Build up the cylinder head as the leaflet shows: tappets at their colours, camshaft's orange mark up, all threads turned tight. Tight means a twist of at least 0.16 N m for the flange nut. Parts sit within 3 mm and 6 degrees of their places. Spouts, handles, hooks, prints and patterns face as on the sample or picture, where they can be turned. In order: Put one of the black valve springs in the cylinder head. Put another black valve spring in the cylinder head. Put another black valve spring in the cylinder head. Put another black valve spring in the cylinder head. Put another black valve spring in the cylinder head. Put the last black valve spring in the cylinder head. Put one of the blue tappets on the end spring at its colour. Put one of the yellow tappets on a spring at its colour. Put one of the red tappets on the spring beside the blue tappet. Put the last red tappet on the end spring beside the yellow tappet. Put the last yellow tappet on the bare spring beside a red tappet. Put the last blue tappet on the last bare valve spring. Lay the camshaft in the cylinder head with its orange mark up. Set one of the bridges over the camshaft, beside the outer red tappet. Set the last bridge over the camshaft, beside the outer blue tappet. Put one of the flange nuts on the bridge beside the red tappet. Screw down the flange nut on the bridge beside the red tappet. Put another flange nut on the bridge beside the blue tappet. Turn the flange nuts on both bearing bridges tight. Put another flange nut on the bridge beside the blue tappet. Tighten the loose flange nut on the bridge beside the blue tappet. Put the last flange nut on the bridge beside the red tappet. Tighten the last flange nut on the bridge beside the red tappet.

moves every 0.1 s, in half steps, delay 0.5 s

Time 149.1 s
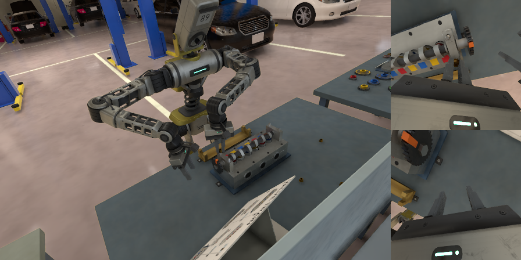C535 R473663404525597494478500403050e394591432 L505653421500600500400500495012e548590479

hold
hold
hold
L500500500
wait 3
L500500500500500500510
hold
hold
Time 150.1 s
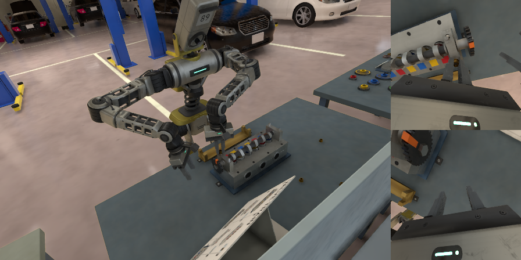C535 R473663403525597494478500403050e394591432 L505653421500600500400500495012e548590479

hold
L500498500
L500488498
L504476500
L514460509
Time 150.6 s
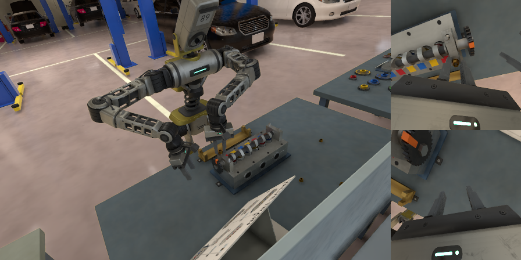C535 R473663403525597494478500403050e394591432 L505653421500600500400500495022e548590479

L529452521502500500528
L554464535
L574484551
L585496558
L589500562
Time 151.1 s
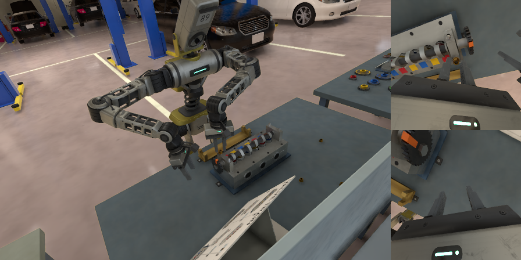C535 R473663403525597494478500403050e394591432 L507648422500600500400500495022e549587480

L589500562500500500500
L589500562
L589502562
L589502562
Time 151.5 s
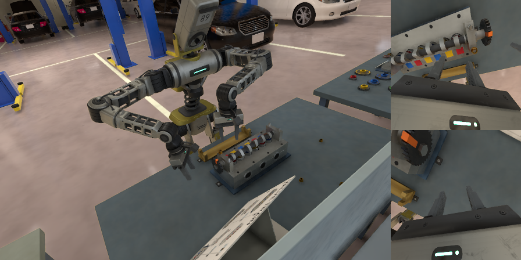C535 R473663403525597494478500403050e394591432 L521643432500600500400500495050e567582487

L589500562
L589498562
L589500562
L587500560e540502584
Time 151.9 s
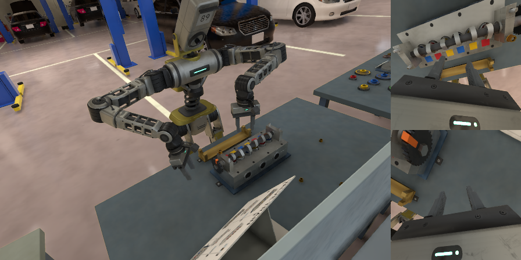C535 R473663403525597494478500403050e394591432 L540643445500600500400500495050e585582502

L581500556e532500581
L570500549e523502571
L552500536
L531500521
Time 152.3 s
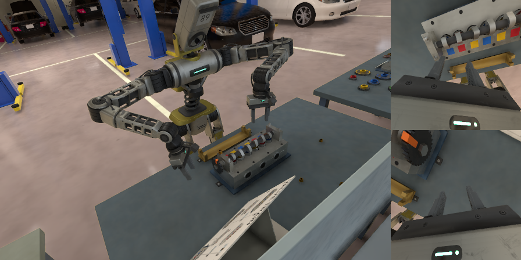C535 R473663403525597494478500403050e394591432 L560643459500600500400500495050e598582520

L514500509
L504500502
hold
hold
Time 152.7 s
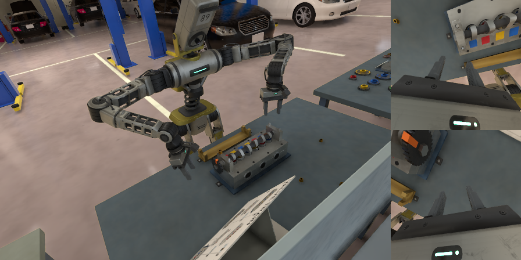C535 R473663404525597494478500403050e394591432 L575643470500600500400500495050e604583536

B502500500
B511500500
B526500500
L502502496 B539500500
R504504496502500500500 B544500500
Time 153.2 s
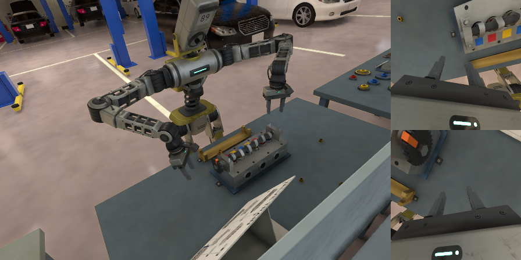C535 R473663403525597494478500403050e394591432 L577643471500600500400500495050e604583538

B538500500
R498498502 B523500500
hold
hold
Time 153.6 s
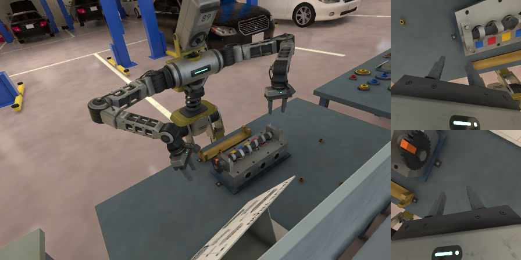C535 R476662398525597494478500403050e399591424 L580643465500600500400500495050e609583529

hold
hold
hold
hold
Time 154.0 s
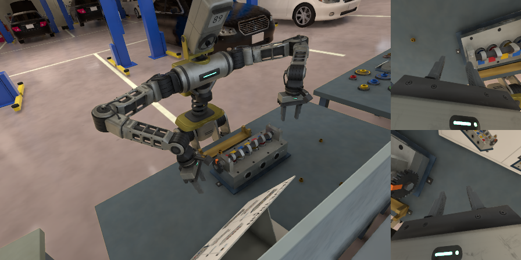C535 R484663385525597495478501403050e405591414 L588643452500600500400500495050e615583520

hold
hold
R500498500e498506502 L500498500e500504500
Re498512502 Le500510502
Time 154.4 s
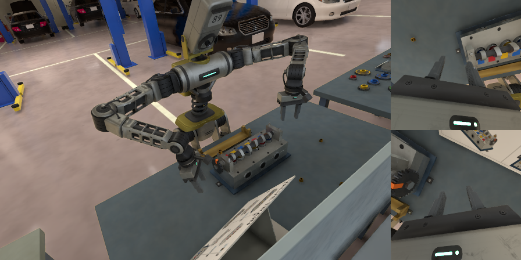C535 R484663386525597495478500403050e405591415 L588643454500600500400500495050e615583520

Re496518502 Le498514502
Re496522504 Le498516502
Re496528504 Le498520500
Re496530504 Le498522500
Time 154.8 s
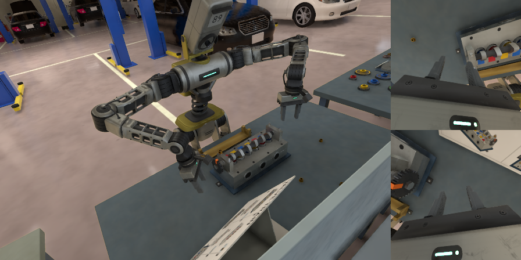C535 R484663386525597495478500403050e405591415 L588643453500600500400500495050e615583520

Re496530504 Le498524500
Re498528502 Le496522500
Re498530502 L500500500e496522500
R500500500e498528502 Le496522498
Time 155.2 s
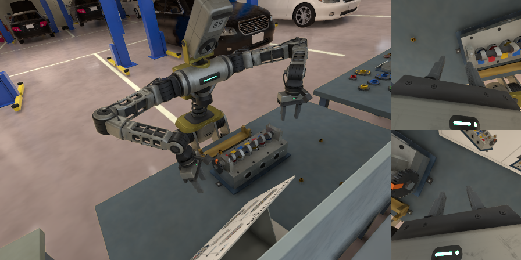C535 R484662386525597494478500403050e404596415 L588643454500600500400500495050e615587521

Re500522500 Le498518498
R500502500e500516500 Le498512498
Re500512500 L500502500
hold
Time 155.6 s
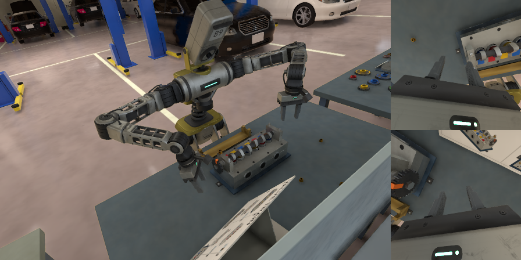C535 R484663386525597495478500403050e403603416 L588643454500600500400500495050e614592521

hold
R500500500 L500502500500500500481
R500492500 L506508502500498500500
R502478502 L516514503500494500500
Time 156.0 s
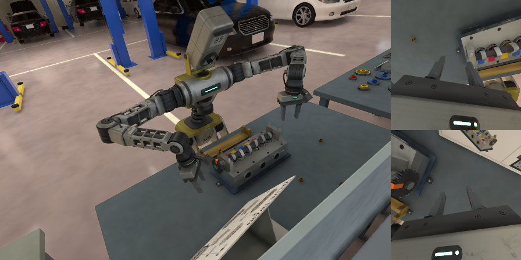C535 R484663386525597495478500403050e403607416 L588643454500600500400500495050e614595521

R509460512500502502500 L532524504500490500500
R515448523500504506481 L546536508500484500500
R528456543502510510500 L561548511500478500500
R539468560505514512500 L571556515500476500500
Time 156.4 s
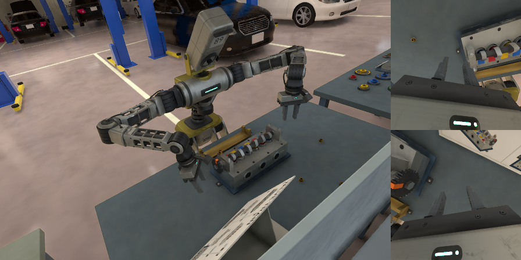C535 R484662386525597495478500403050e403607416 L588644454500600500400500494031e614595521

R545478572505514516500e553458473 L577560514500474500500
R550480576505514516500 L579562514500474500500
R550482578507516516500 L581562514500474498500
R548484576507516516500 L579560514500474498500
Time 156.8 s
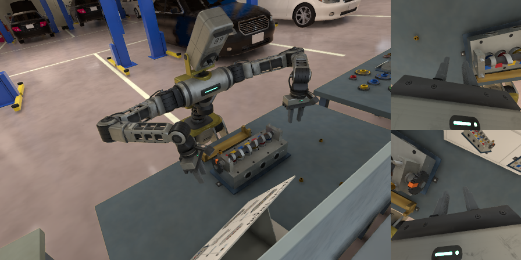C535 R487652392521598494474500403031e406603414 L598651455500600500402500483031e615600525

R541486566507514514500 L577560512498474500500
R535488554504512510500 L575558512498474500500
R524492537504508506500 L565550513500478498500
R513496521504504504500 L553540510500482498500e500506494
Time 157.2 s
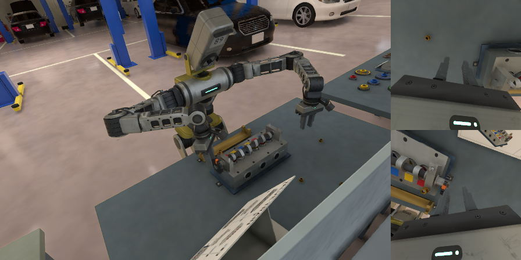C535 R497648408509599496463500407031e420595408 L615664459500600501407500464031e617606531

R504498510502502502500 L536528506500488500500e500502494
L520516503500494500500
R500500500 L508508502
L502502500500498498500
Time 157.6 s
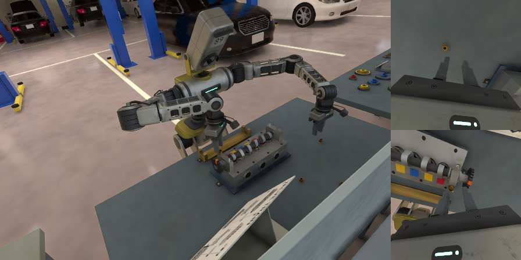C535 R505645420501600499455499411031e434589406 L631677462500600500415500447031e617611532

hold
hold
hold
R500510500 L500508500
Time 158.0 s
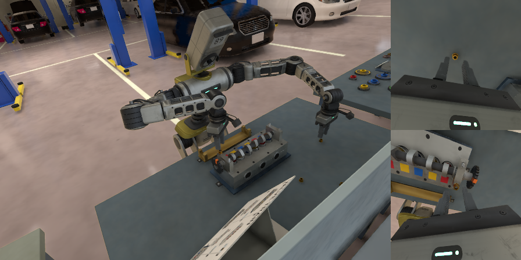C535 R506645421500600500454500411031e435588406 L636681463500600500419500442031e617611531

R500520498500498500500 L500518502
R500528498 L500528502
R498530500500498500500 L500532500498498502500
R498528500 L500528500
R500522500 L500522500500500500500
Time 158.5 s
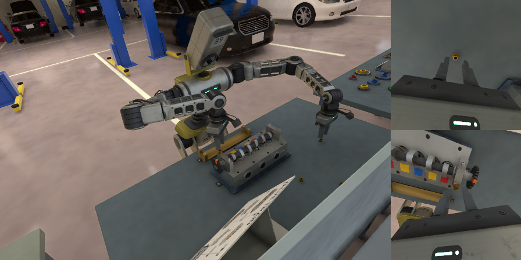C535 R506645421500600500454500411031e435589406 L636681463500600500419500441031e617612531

R500512500
R500504500 L500504500
hold
R500500500500500500469 L500500500500500500469
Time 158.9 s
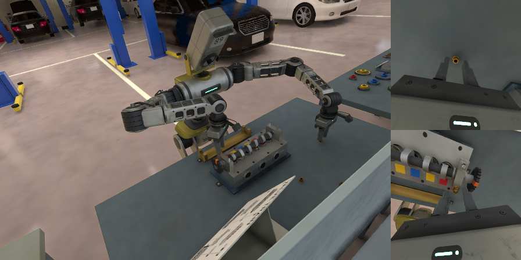C535 R505651421500600500456500410031e435592405 L636687463500600500420499441031e617614530

hold
hold
hold
hold
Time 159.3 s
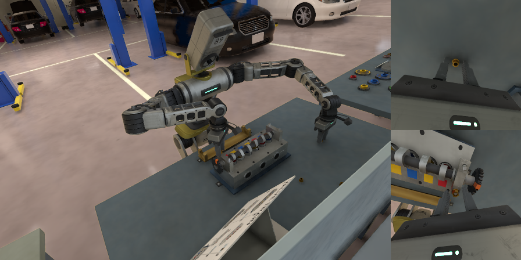C535 R505653421500600500456500410031e435592404 L636689463500600500419500441031e617614530

hold
R500500498500520500500e498492502 L500486500
R500500498500546500500 L498470500
R500502498500574500500 L492446498500498500500
R500502498500594500500 L482426495500494500500
R500502498500602500500e500484506 L462420492500486500500
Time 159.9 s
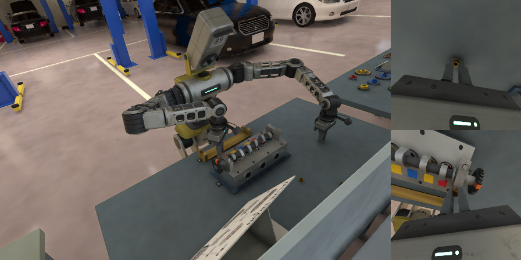C535 R505653421500600500456500410012e435592404 L636689463500600500419500441012e617614530

R500502498500604500500 L437426487500478500500
R500502498500604500500 L419438484502472500500
R500504498500604500500 L411450480502468502500
R500504498500606500500e504484506 L407456480500466502500e497474480
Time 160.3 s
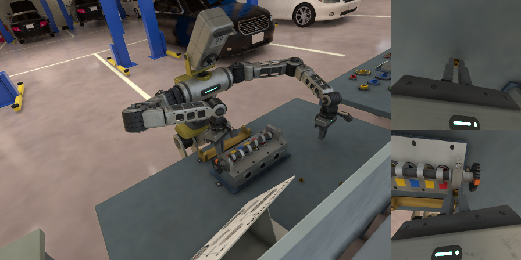C535 R505653421500600500424500435012e435590405 L635681463500600499420500440012e617611532

R500504498500602500500 L405456481500466502500
R500504498500584500500 L405456479500468500500
R500504498500560500500 L407458478500468502500
R500504498500532500500 L407458480500466502500
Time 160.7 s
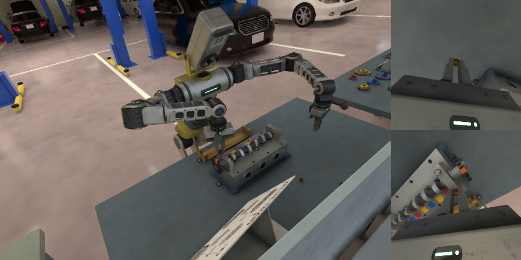C535 R505654421500600500400500506012e435588406 L620665460501600500432500427012e617606531

R500504498500508500510 L411458480500466502500
R500504498500480500500 L421464482500472500500
R500502500500454500500 L437470485500478500500e484470465
R502500502500426500500 L458480492500484502500
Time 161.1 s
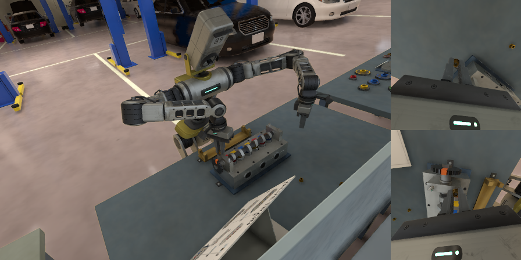C535 R505654421500600500426500567012e436585407 L600656455501600499452500412012e615600525

R502498502500406500500e500508496 L474488495500490502500
R500498500500396500500
R500498500500392500500 L496498498
R500500500500392500500
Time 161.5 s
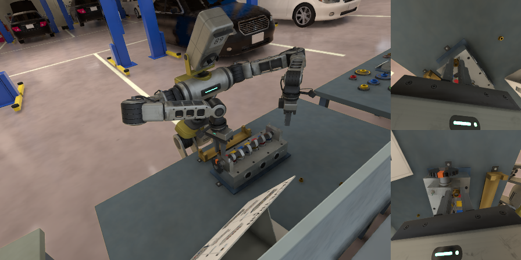C535 R505654421500600500424500565022e436586407 L582647451500600499472500404012e612594516

R500500500500400500500e498508498
R500500500500438500500
R500500500500478500500
hold
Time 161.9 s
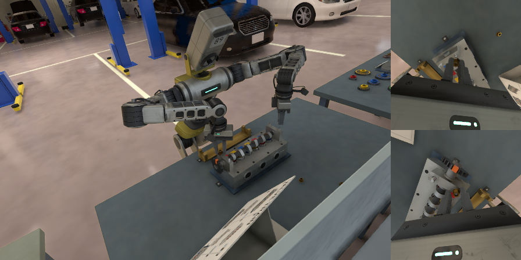C535 R505654421500600500400500500022e436588406 L577645450500600499479499402012e611593514

hold
R500500500500456500500 L502508500
R500500500500412500500 L502516500
R500500500500394500500 L500522500502500500500
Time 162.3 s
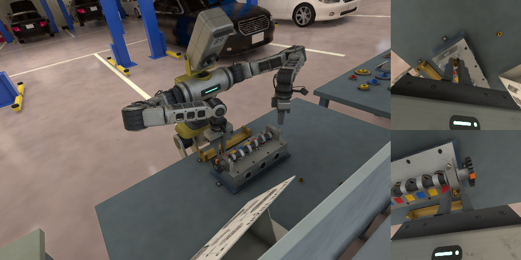C535 R505654421500600500416500445022e436590405 L577645450500600499479499402012e611593514

R500500500500392498500e498508498 L500526500502498498500
R500500500500392500500 L500526500
R500500500500394500500 L500522502500500500500
R500500500500394500500 L500518500
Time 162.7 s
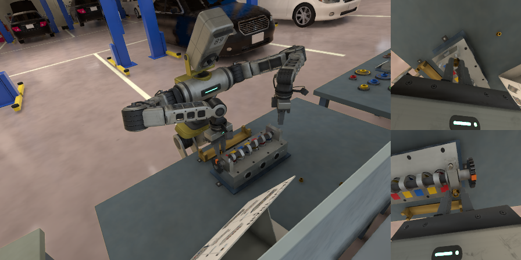C535 R505654421500600500431500427022e436591405 L577646450500600499479499402012e611594514

R500500500500400500500 L500514500
R500500500500436500500e502500500 L500508500
hold
hold
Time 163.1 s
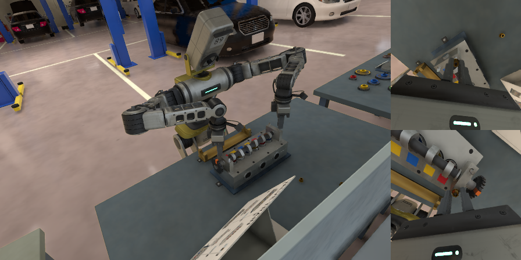C535 R505653421500600500504500400022e435594404 L577651450501600500479500402012e612596513

hold
R500500500500456500500 L500506500500522500500
R500500500500410500500 L500506500500546500500
R500500500500394500500 L500506500500572500500
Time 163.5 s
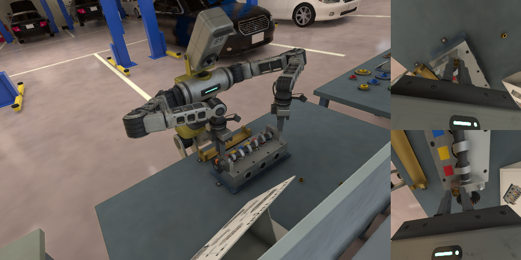C535 R505653421500600500558500419022e435595404 L577653450500600500479500402012e612596513

R500500500500394500500e500508498 L500506500500592500500
R500500500500394500500 L500506502502602500500
R500500500500392500500 L500506502502604500500
R500500500500392500500e500508498 L502506502500604500500e500506500
